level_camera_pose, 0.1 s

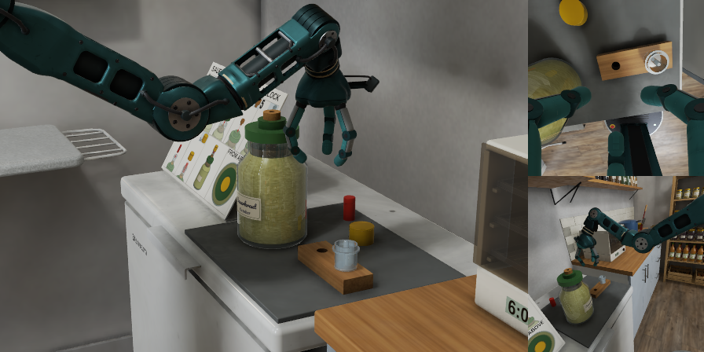R 102 436 1475, 1 100 0, -27 1 -96, 59, tips 0 -38 152, 33 19 153, -33 19 152. Base. Camera 663, 0 31 95, 100 1 0
R526609619501600500473501404059t500500500i500500500m500500500 B500500500

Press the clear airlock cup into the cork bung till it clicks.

R530617611500600500471500404058i500499500m499500500
